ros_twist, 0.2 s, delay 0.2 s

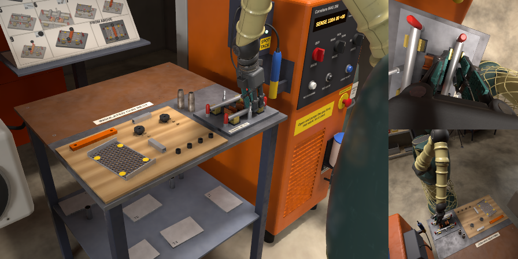R 558 -408 54, -8 -25 -96, -95 31 0, 27. Camera 124 692 646, 45 -73 -52, -85 -52 -1

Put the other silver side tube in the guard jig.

twist: {linear: {x: -0.001, y: 0.005, z: 0.061}, angular: {x: 0.00, y: 0.00, z: 0.00}}
gripper: {position: 0.027}
